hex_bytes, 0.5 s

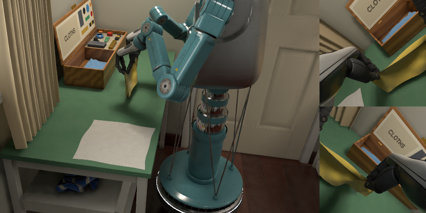R -80 632 1509, -1 100 0, -99 0 12, 0, tips 16 32 124, 21 47 124, 5 46 125. L -101 630 1325, 0 100 0, 99 0 -12, 0, tips 15 -38 125, 22 -51 126, 5 -51 125. Base. Camera 1493, 4 52 86, 100 -7 0

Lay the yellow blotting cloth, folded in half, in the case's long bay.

800800800800800800FFF800800800800800800800800800800800800800800800FFF8008008008008008008008008009532937FE
